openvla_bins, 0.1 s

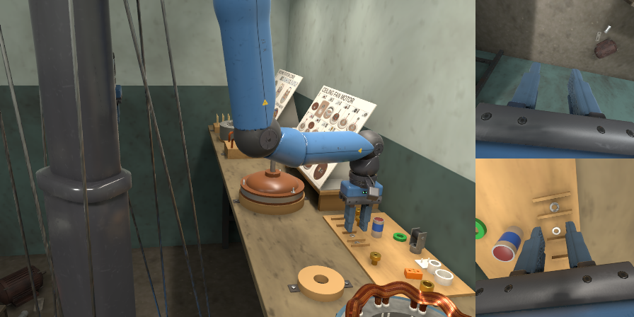R 314 178 993, -2 95 32, -99 3 -15, 31. L -450 -136 1312, -7 84 54, -98 4 -19, 40. Base. Camera 515, 2 -95 -32

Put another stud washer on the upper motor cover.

127 135 130 128 128 128 84 128 128 128 128 128 128 108 128 128 128
